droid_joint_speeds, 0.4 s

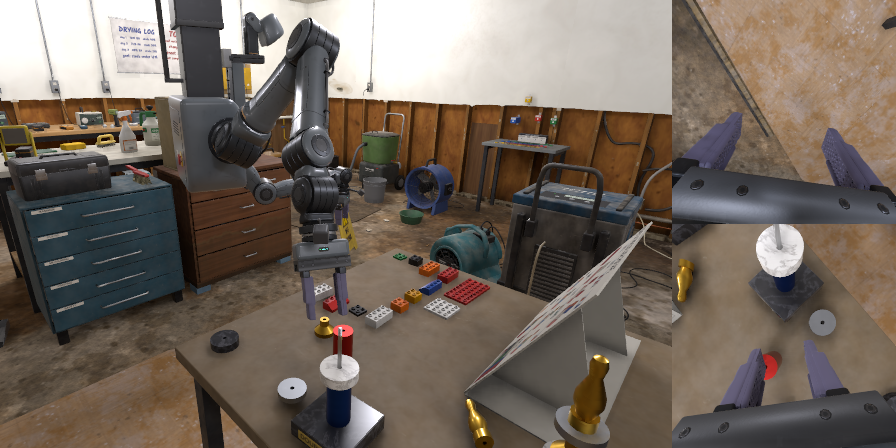R joints -28 146 -89 112 19 7 25, 47 -775 942, -8 -42 -91, -98 19 0, 46. L joints 33 -2 -7 69 14 -101 128, 607 205 724, 1 -1 -100, -71 -70 0, 94. Torso joints 398. Base. Camera -221 -1316 1323, 44 83 -34, 89 -46 1

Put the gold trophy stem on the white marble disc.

[0.58, 0.02, 0.13, 0.11, -0.64, -0.01, -0.21, 0.51, -0.01, 0.00, 0.00, 0.01, 0.00, -0.01, 0.00, 0.00, -0.002, 0.000, 0.000, 0.000]
